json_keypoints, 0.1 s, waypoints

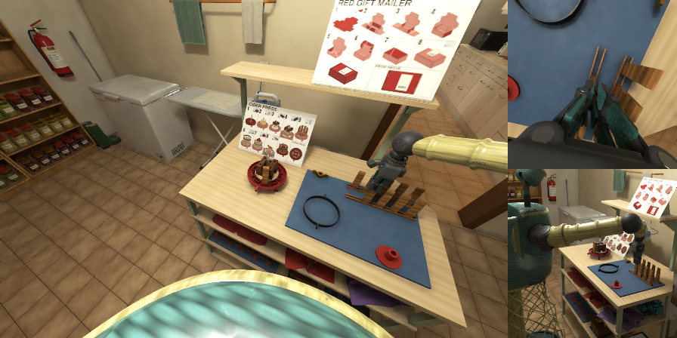R 773 -301 124, -1 0 -100, 99 -12 -1, 7. Base. Camera 127 27 711, 68 25 -69, 34 -94 0
{"arm": {"points": [773.6, -300.7, 243.6, 759.3, -298.9, 123.7, 786.4, -302.2, 123.5]}, "base": [0.0, 0.0, 0.000]}

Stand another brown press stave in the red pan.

{"arm": {"points": [773.7, -300.8, 258.6, 762.7, -299.3, 138.7, 783.0, -301.8, 138.5]}, "base": [0.0, 0.0, -0.001]}
